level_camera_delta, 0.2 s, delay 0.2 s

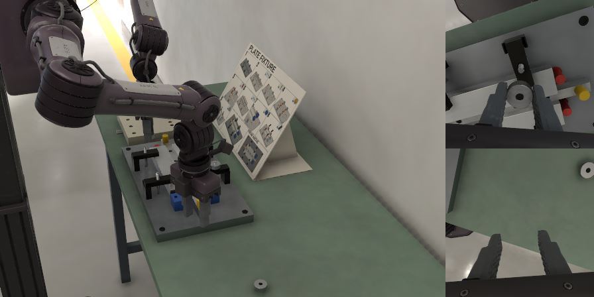R -58 795 1064, 0 100 1, 71 0 -71, 42. L -211 828 1497, 1 100 0, 5 0 100, 29. Base. Camera 963, 0 50 86, 100 0 0

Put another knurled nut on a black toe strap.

R506502502500500501500 L506502502500500501471 B501500500
